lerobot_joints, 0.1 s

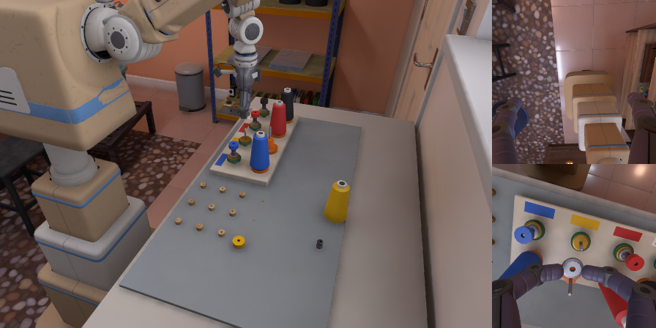R joints -10 125 -7 133 -54 14 126, 241 -453 1002, -1 0 -100, 98 22 -1, 18, tips 0 -19 130, 0 16 131. L joints 120 3 -121 74 -70 36 -111, 455 134 1057, 0 0 -100, 0 -100 0, 126, tips 0 75 146, 0 -74 147. Torso joints 547. Base. Camera -581 -748 1480, 75 27 -60, 34 -94 0
{"right_j1.pos": -9.8, "right_j2.pos": 125.2, "right_j3.pos": -6.6, "right_j4.pos": 132.6, "right_j5.pos": -53.6, "right_j6.pos": 13.6, "right_j7.pos": 125.8, "right_grip.pos": 15, "right_thumb_x.pos": 0.0, "right_thumb_y.pos": -19.3, "right_thumb_z.pos": 130.2, "right_index_x.pos": 0.0, "right_index_y.pos": 15.8, "right_index_z.pos": 131.0, "left_j1.pos": 119.7, "left_j2.pos": 3.1, "left_j3.pos": -121.2, "left_j4.pos": 73.6, "left_j5.pos": -69.8, "left_j6.pos": 35.5, "left_j7.pos": -111.2, "left_grip.pos": 100, "left_thumb_x.pos": 0.0, "left_thumb_y.pos": 74.6, "left_thumb_z.pos": 146.0, "left_index_x.pos": 0.0, "left_index_y.pos": -74.1, "left_index_z.pos": 146.5, "t1.pos": 546.6, "forward.pos": 0.0, "left.pos": 0.0, "turn_left.pos": 0.0}

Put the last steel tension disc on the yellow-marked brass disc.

{"right_j1.pos": -19.9, "right_j2.pos": 122.8, "right_j3.pos": -2.6, "right_j4.pos": 130.8, "right_j5.pos": -50.8, "right_j6.pos": 7.3, "right_j7.pos": 126.3, "right_grip.pos": 3, "right_thumb_x.pos": 0.0, "right_thumb_y.pos": -13.9, "right_thumb_z.pos": 127.4, "right_index_x.pos": 0.0, "right_index_y.pos": 7.4, "right_index_z.pos": 127.0, "left_j1.pos": 119.8, "left_j2.pos": 3.1, "left_j3.pos": -121.1, "left_j4.pos": 73.8, "left_j5.pos": -69.9, "left_j6.pos": 35.5, "left_j7.pos": -111.1, "left_grip.pos": 100, "left_thumb_x.pos": 0.0, "left_thumb_y.pos": 74.6, "left_thumb_z.pos": 146.0, "left_index_x.pos": 0.0, "left_index_y.pos": -74.1, "left_index_z.pos": 146.5, "t1.pos": 546.7, "forward.pos": -0.1, "left.pos": -0.1, "turn_left.pos": 0.0}
